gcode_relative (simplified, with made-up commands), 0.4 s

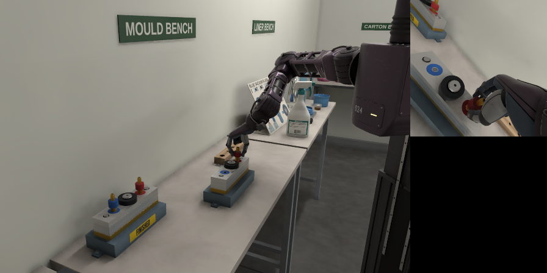R 368 -326 122, -2 -3 -100, 86 -50 0, 22, tips 13 21 105, 20 56 106, 4 56 105, -9 36 47, -18 35 42. Base. Camera 703 755 559, -19 -93 -32, -98 19 0

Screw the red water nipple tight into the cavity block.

G91 G1 X-0.6 Y0.3 Z-0.6 A0.4 B0.6 C34.9 S33.0
M100 (thumb) -0.2 -2.9 0.1
M100 (index) -1.0 4.6 0.2
M100 (middle) 1.0 3.6 0.0
M100 (ring) 0.3 -1.5 6.1
M100 (little) 0.5 -2.4 6.2
